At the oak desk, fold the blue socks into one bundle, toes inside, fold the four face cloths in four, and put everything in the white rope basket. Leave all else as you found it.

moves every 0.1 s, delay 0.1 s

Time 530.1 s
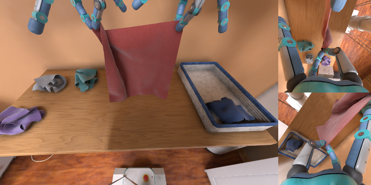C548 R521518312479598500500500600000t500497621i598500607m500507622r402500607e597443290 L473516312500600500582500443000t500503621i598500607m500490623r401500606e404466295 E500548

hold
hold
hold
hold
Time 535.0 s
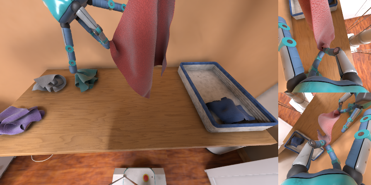C548 R511494312482598500500500600000t500497621i598500607m500507622r402500607e588431288 L478527312558582500547467418000t500503621i598500607m500491623r401500606e382487280 E500548

Lt500499500m500508496
Lt500517501m500491499
Lt500516501m500491500
Lt500517501m500490500
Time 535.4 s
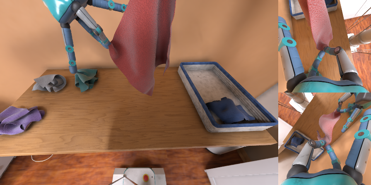C548 R511494312482598500500500600000t500497621i598500607m500507622r402500607e588431288 L477528312558582500547467418007t500510622i598500607m500490621r401500606e382487280 E500548

Lt500514501m500488501
Lm500488501
hold
hold
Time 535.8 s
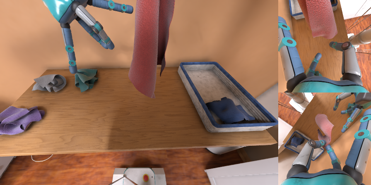C548 R511494312482598500500500600000t500497621i598500607m500507622r402500607e588431288 L478528312558582500547467418039t500527623i598500607m500475623r401500606e382487280 E500548

hold
hold
hold
hold
